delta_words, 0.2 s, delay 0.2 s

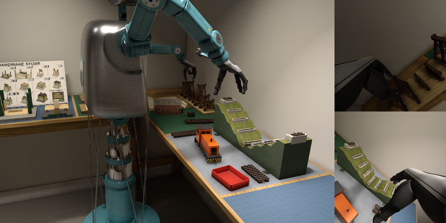R 252 301 1155, 0 100 0, 94 0 34, 96, tips 15 -12 123, 21 106 124, 4 106 125. L 167 448 2079, 0 100 0, -93 0 -36, 27, tips 15 -18 125, 15 -76 126, 6 -43 74. Base. Camera 608, 1 32 95, 100 -2 0

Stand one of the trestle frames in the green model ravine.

L right 0 open 25t500517500i500484500m500500500 B500500500
